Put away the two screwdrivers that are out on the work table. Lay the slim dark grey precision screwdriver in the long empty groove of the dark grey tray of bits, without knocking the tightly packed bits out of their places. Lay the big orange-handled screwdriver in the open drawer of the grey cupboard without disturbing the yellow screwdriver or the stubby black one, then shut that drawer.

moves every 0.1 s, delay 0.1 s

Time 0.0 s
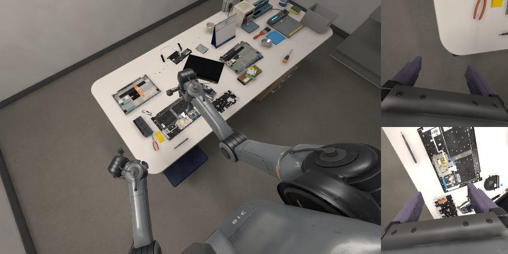C569 R494687360495600501450496587094e544640283 L429707268501600502594499534094e464647191

hold
B501500497
B502501489
B505502477
B507503466
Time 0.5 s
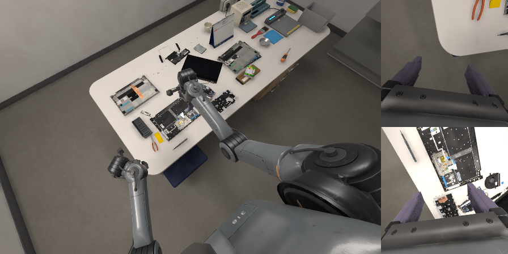C569 R494687360495600501450496587094e544640283 L429707268501600501594499534094e464647191

B509503456
B511504448
B513505440
B514505433
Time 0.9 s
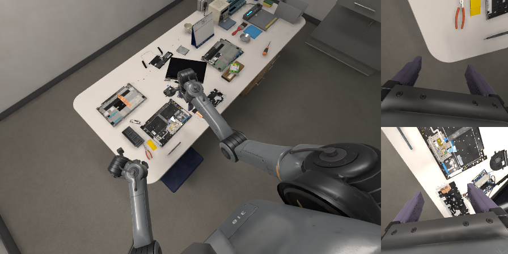C569 R494687360495600501450496587094e544640283 L429707268501600501594499534094e464647191

B515505428
B516505425
B517506424
B516506424
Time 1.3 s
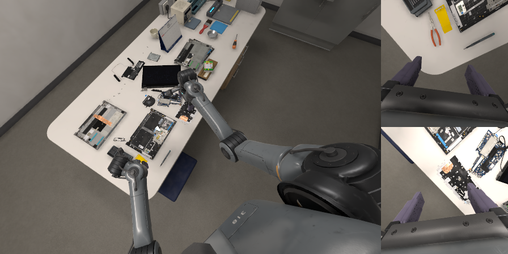C569 R494687360495600501450496587094e544640283 L429707268501600501594499534094e464647191

B516505426
B515505429
B514505434
B512504441
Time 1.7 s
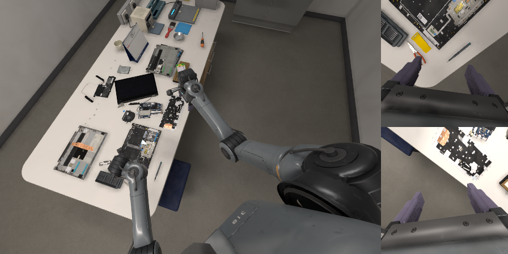C569 R494686360495600501450496587094e544640283 L429707268501600501594499534094e464647191

B511504449
B509503458
B507502468
B504502479
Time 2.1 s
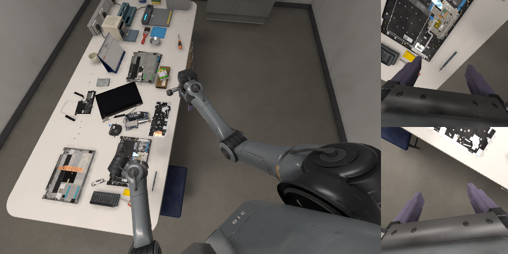C569 R494686360495600501450496587094e544640283 L429707268501600501594499534094e464647191

B502501490
hold
hold
hold
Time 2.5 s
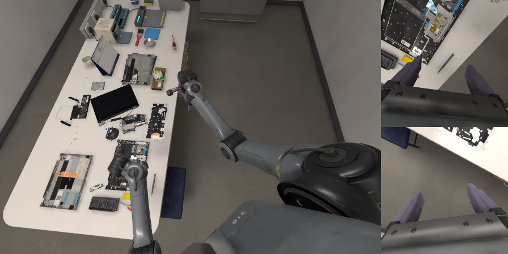C569 R494687360495600501450496587094e544640283 L429707268501600502594499534094e464647191

hold
L501504496502502500497
L502507493504503501500
L502505494503502501500
Le505502491
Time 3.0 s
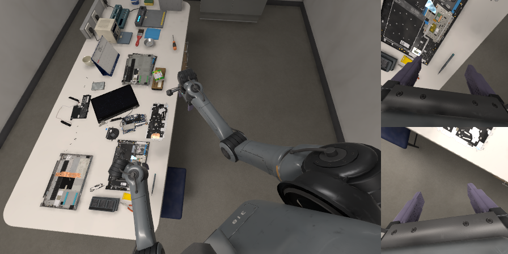C569 R494687360495600501450496587094e544640283 L429709266500600505595498531093e469648188

hold
L500500499500500500491e501501492
L503506494504503500500e516502486
L505514484509507501500
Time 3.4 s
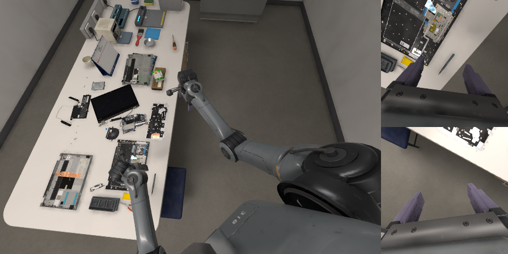C569 R494687360495600501450496587094e544640283 L429709266500600506595498530082e472649184

L506514483509506501500e538500483
L503507491e517499487
Le500500491
hold
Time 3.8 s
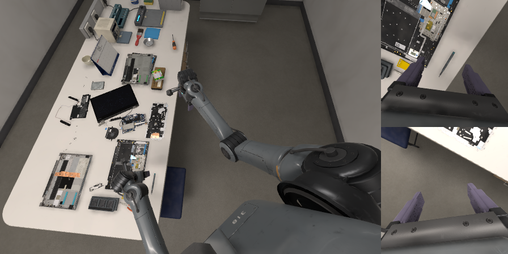C569 R494687360495600501450496587094e544640283 L431713260500599516597496524082e481649178

L502504496502502501492e505500492
L505512487507506501500e525497487
L506515482510507501500e532495487
L505509488e517497490
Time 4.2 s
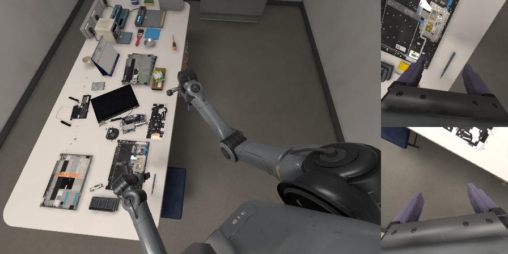C569 R494687360495600501450496587094e544640283 L432716257500597522598496518082e489648173

L501502497e499500493
L499502498502501501492e499500494
L503511488507505501500e513497492
L508519478511509502492e519495487
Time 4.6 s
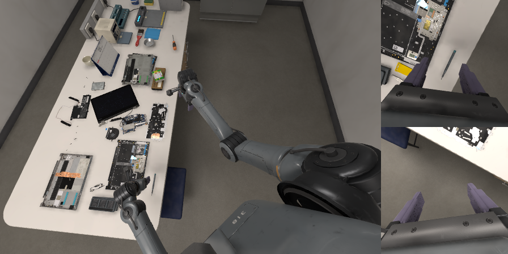C569 R494686360495600501450496587094e544640283 L433720253500595530599496513066e491647169

L509521475513510502500e515495484
L508519476514510502492e510496486
L508517478513509501500
L508515481511507501500
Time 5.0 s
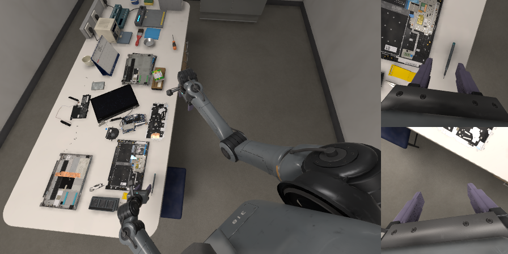C569 R494686360495600501450496587094e544640283 L436727243502589546600498499050e496645163

L505511487507505501500
L502506492504503501500
L500502497502502500500
L500501499500501500497
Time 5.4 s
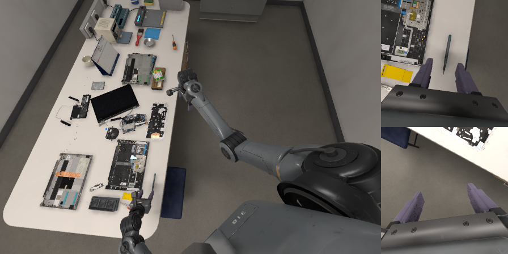C569 R494686360495600501450496587094e544640283 L438731238505584555600500492050e495645160

L499500501500500500497
L500500501500500500497
L500500500500500500497
L500500500500500500497
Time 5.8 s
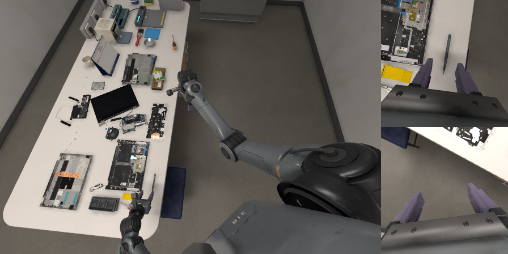C569 R494686360495600501450496587094e544640283 L438731238505584555600500491050e495645160

hold
L500500500
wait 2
L501506507500500500496
L503513516500500500487
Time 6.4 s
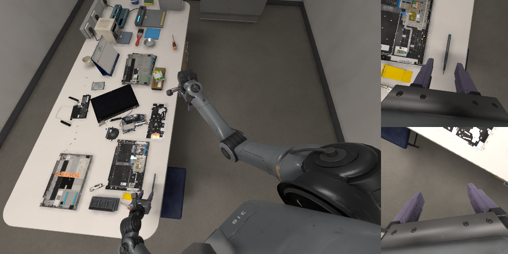C569 R494687360495600501450496587094e544640283 L438733239505584555600500491043e495645161

L505519526500501500500
L506523530500501500492
L506525530
L506524527
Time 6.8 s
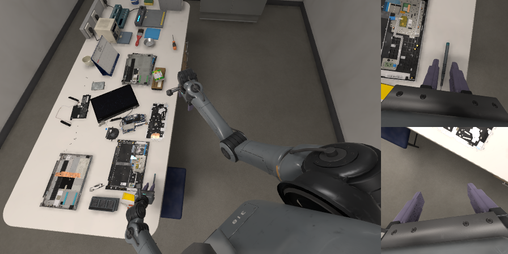C569 R494686360495600501450496587094e544640283 L441742251505583555600500491026e490647169

L504519519499501501500
L501513510
L500509503500500500500
L500505502
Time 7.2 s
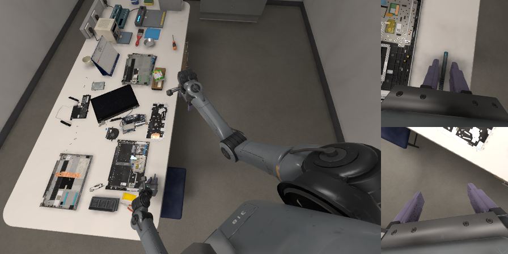C569 R494686360495600501450496587094e544640283 L442749257505584554599500490026e485648175

L500502501
hold
hold
L500501500500500500474
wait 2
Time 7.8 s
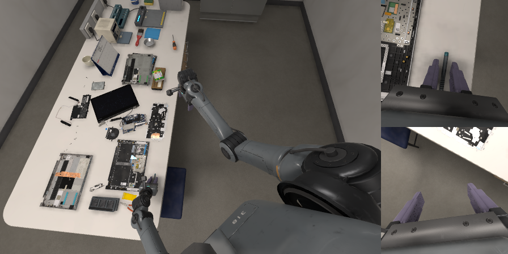C569 R494686360495600501450496587094e544640283 L442749257506584554599500490021e485648175

hold
hold
hold
L498496499500499500500
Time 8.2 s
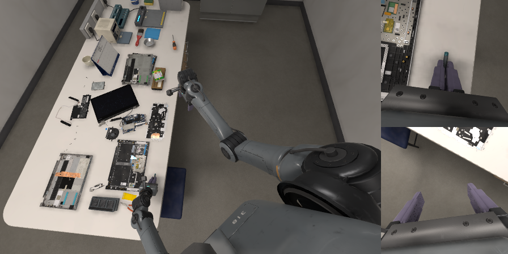C569 R494686360495600501450496587094e544640283 L442749257506584554599500490008e485648175

L495488497500497500500
L489477493500494500500e512497490
L481467489500491500500e516496488
L476467486500488500500e514497487
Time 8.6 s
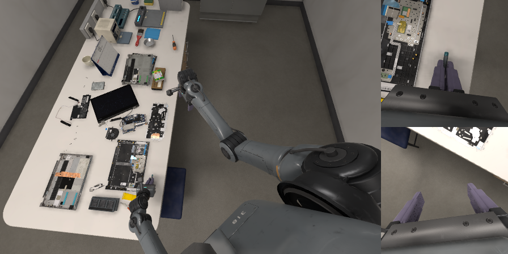C569 R494687360495600501450496587094e544639283 L435738254499584555600500501008e490647171

L475475485500485500500e508498485
L473484485500483500500e506498490
L472491484500482500500e507498498
L472495484500481500500e504499498
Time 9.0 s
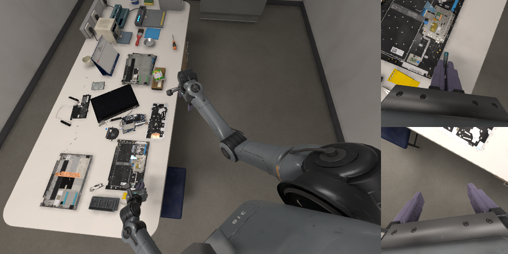C569 R494686360495600501450496587094e544640283 L425732248487584553597500523008e494646167

L471497482500482500500e501499497
L470498481500482501500e500500501
L470499481500482500500e500500503
L470499482500482500500e497501501
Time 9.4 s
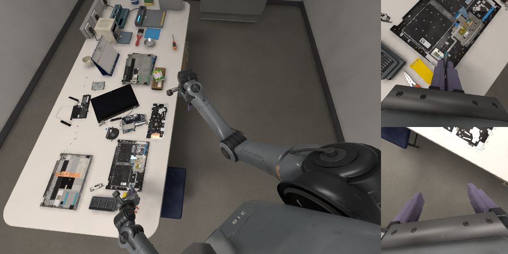C569 R494687360495600501450496587094e544640283 L412731239473584548587499550008e494646167

L469498481500482501500e496501503
L470498480500482500500e497501506
L472499481500482500500e497501509
L471500481499482500500e495502510
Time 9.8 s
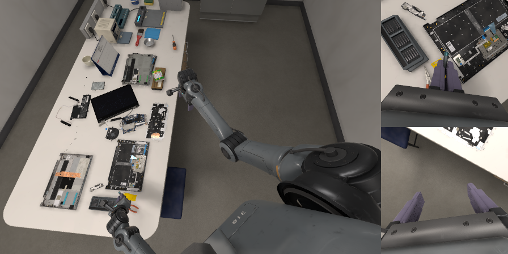C569 R494687360495600501450496587094e544640283 L397730230460584537567499574008e492647170

L472500481499482500500e493502511
L471501481500482500500e491502511
L470503479500481500500e487502511
L469504479500482501500e485502516
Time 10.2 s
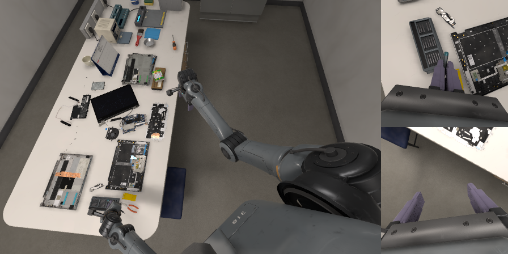C569 R494687360495600501450496587094e544640283 L384731221451584525544499590008e487648175

L469505480500484501500e485502520
L476505484499487500500e486501519
L484504489499491500500
L492502494500495500500
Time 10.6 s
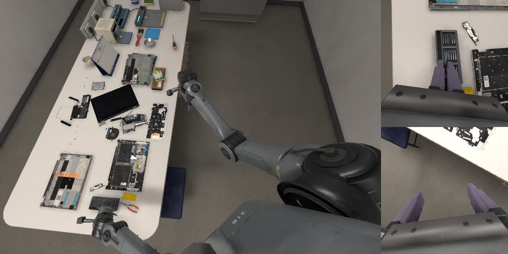C569 R494687360495600501450496587094e544640283 L374734215447584515528500596008e481648182

hold
hold
hold
L494503501500498500500e494500509
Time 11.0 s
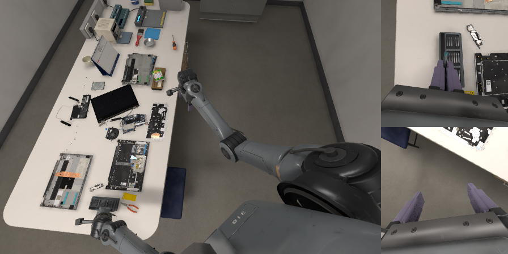C569 R494687360495600501450496587094e544640283 L374733215447584515527500596008e481648182

L486506501500496500500e487499520
L478509503500493500500e478497527
L474511504499491500500e470495530
L475512503499491500500e468494527
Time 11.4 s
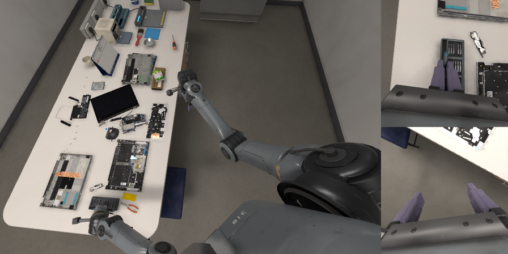C569 R494687360495600501450496587094e544640283 L365737216446584510517500598008e472647193

L480512502500493500500e470493520
L489511501500496500500e479495513
L495508501e488497507
L500506500e494499505
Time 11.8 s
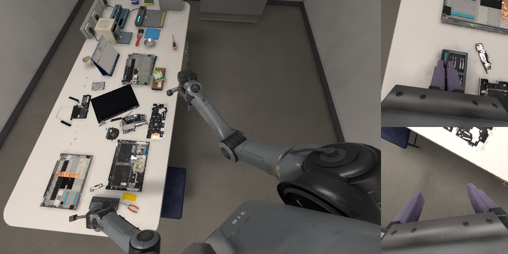C569 R494687360495600501450496587094e544640283 L359742216445584506511500599008e462645199

L500503500e497498504
Le499499502
hold
hold
L500500500500500500510
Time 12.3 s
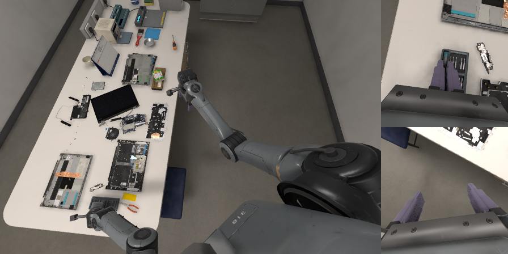C569 R494687360495600501450496587094e544640283 L359743216445584506511500599008e461644200

hold
hold
hold
R504502498501499499500 L501498500
R511505494502499497500 L502494500
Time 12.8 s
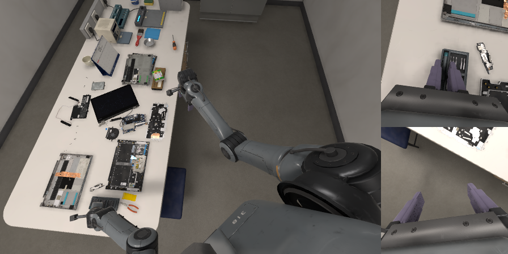C569 R494687360495600502450496587094e545640282 L359743216445584506511500599018e462644200

R513506493502499497500 L503494499
L502497499e504503494
Le501504488
R504502498500499499493 L500497500e502504489
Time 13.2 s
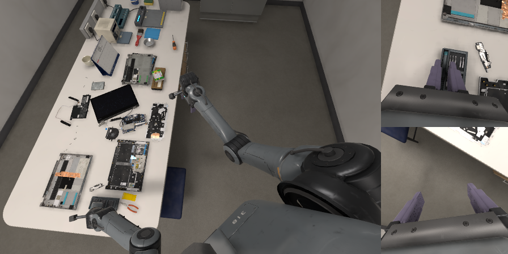C569 R498688358498600504449496586094e548642281 L360741216445584506511500599018e464645198

R521510489503497495500 L503489499e510503495
R533516483505496493500 L507483499e516502498
R524511487503498495500 L506489499e510502494
Le501503489
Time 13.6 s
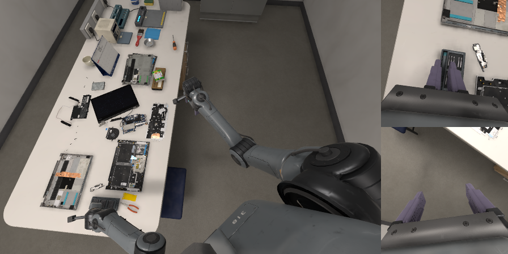C569 R507693353505600508445496583087e558645276 L362736216446584506511500599018e469646196

R499500501500500500495 L497498502e498504487
R515507493502498497500 L502490501e507502495
R535516483505496492495 L508480499500501499500
R545520478507495490500 L511473500500504499500e520502492
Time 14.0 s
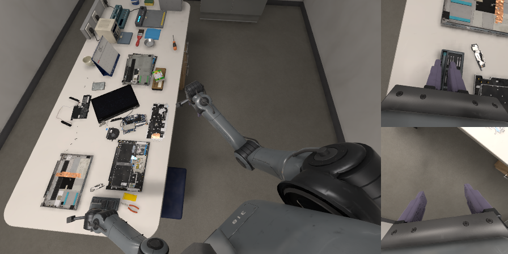C569 R512695351509599511443496582077e567646273 L362732216445584506511500599018e472647193

R544520477507495490495 L510468502500506500500e519504479
R543520477507495490500 L511467503500506500500e517503477
R544520478507494490496 L511467504500507500500e516501481
R545520478507494490500 L511467505500507500500e515500486
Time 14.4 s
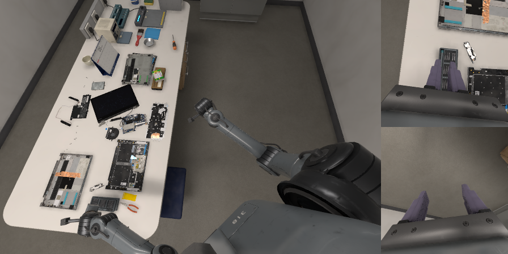C569 R532704341523595523436496577068e591644269 L367718217447584510519500598018e480648184

R544520478507495490495 L511467503500507500500e512500485
R541518479506495491500 L510469503500506500500e510500485
R537516481505496492500 L509471503500506500500e508500490
R528512486504497494500 L507478503500505500500
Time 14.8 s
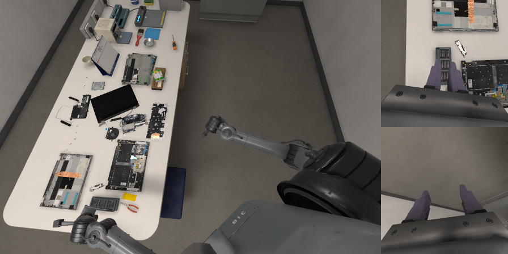C569 R551712331534587535430499571063e610634274 L372704219448584516529500596018e485648178

R518508492503498496500 L504486502
R508504496 L502494501500501500500
R502501499500500499500
hold
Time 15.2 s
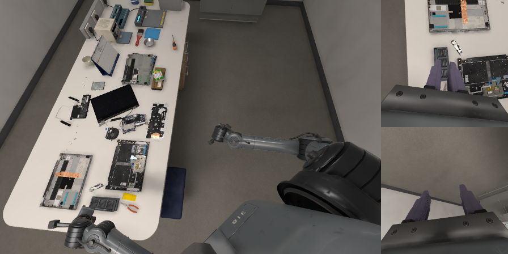C569 R557715327537584539428500569063e613631277 L374699219449584518533500594018e486648178

hold
hold
hold
Le498501495
Le494501487
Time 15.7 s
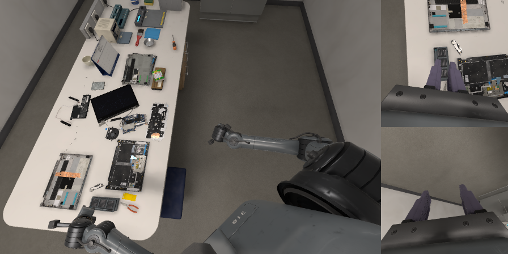C569 R557715327538584539428500569063e613631277 L374699219449584518533500594018e486648177

Le492501482
hold
hold
hold
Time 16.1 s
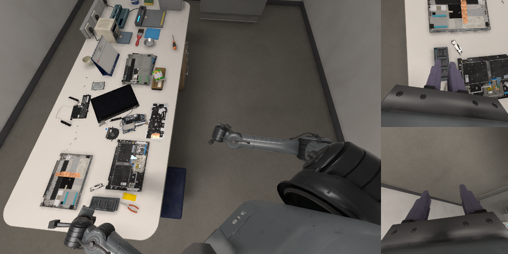C569 R557715327538584539428500569063e613631277 L374699219449584517533500594018e484649172

hold
B501496502
B503491505
B505487509
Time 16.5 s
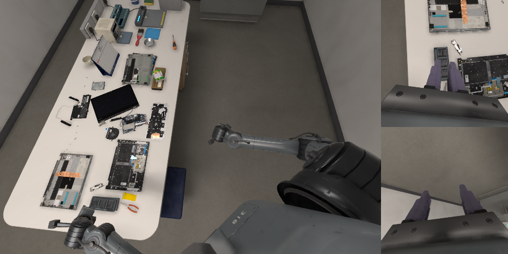C569 R557716327538584539428500569063e613631278 L374699219448584517533500594018e485649173

B507482512
B508477514
B510473516
B512469519
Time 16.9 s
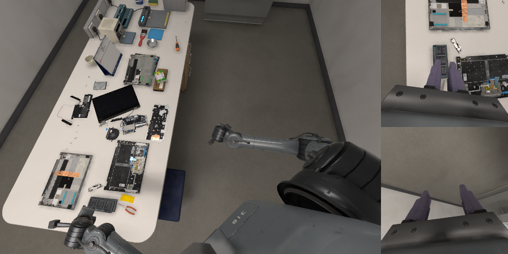C569 R557715327538584539428500569063e613631280 L374699219449584518533500594018e485649174

B514464523
B515460525
B516456527
B518453529
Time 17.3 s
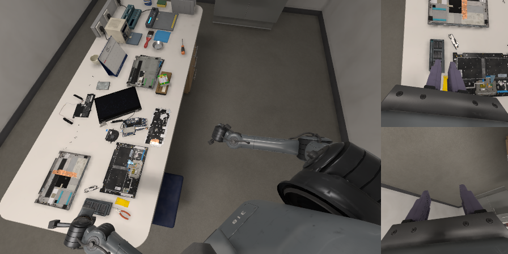C569 R557715327538584539428500569063e613631281 L374699219449584518533500594018e486649174

B519450532
B521447534
B522444535
B523441537
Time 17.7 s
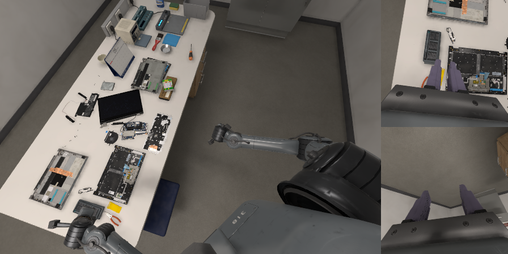C569 R557715327538584539428500569063e613631282 L374699219449584518533500594018e486649175

B524439538
B525437539
B525436541
B526434542
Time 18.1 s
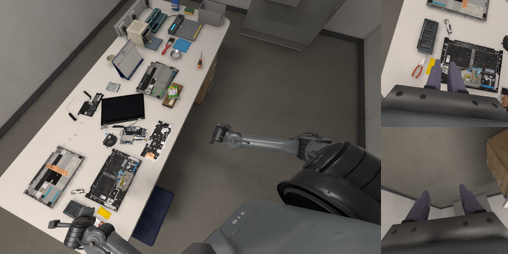C569 R557715327538584539428500569063e613631282 L374699219449584518533500594018e487649175

B526433542
B527433542
B527433543
B527432543
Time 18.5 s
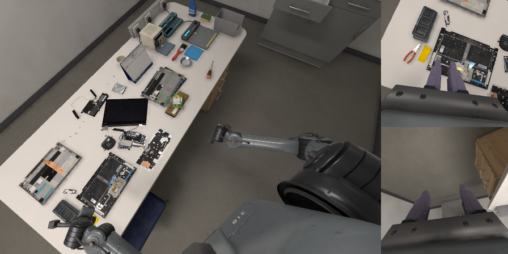C569 R558715327538584539428500569063e613631282 L374699219449584518533500594018e487649175

B527433542
B526433542
R499500500 B526435541
B525436540
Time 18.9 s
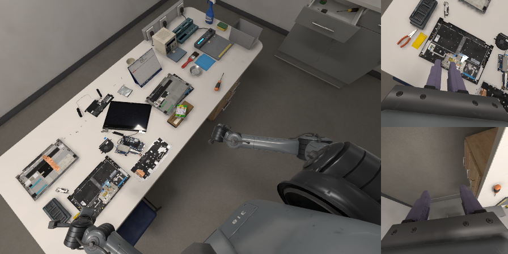C569 R557715328538584539428500569063e613631282 L374699219449584518533500594018e487649175

B524438539
B524439538
B523442537
B522444535
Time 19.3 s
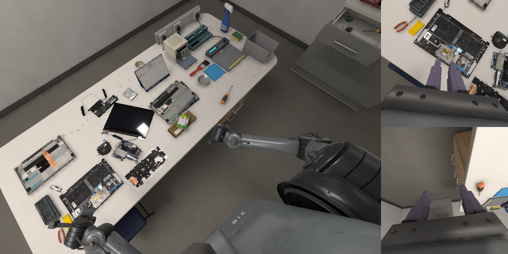C569 R557715327538584539428500569063e613631282 L374699219449584518533500594018e486649175

B520447533
B519450531
B518454529
B517457527
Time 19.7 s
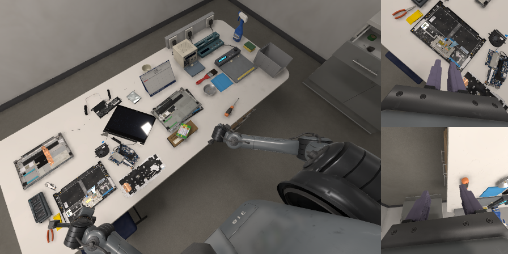C569 R557715327538584539428500569063e613631281 L374699219449584518533500594018e486649174

B515461525
B513465522
B511470519
B509474516
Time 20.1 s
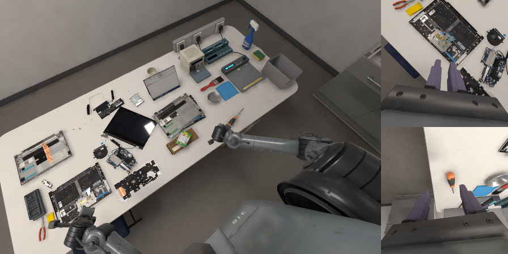C569 R557715328538584539428500569063e613631279 L374699219449584518533500594018e485649173

B508478514
B506483511
B504488508
B502492504
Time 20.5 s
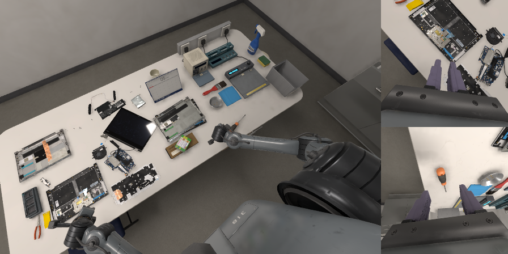C569 R557715328538584539428500569063e613631278 L374699219449584518533500594018e484649172

hold
hold
hold
hold
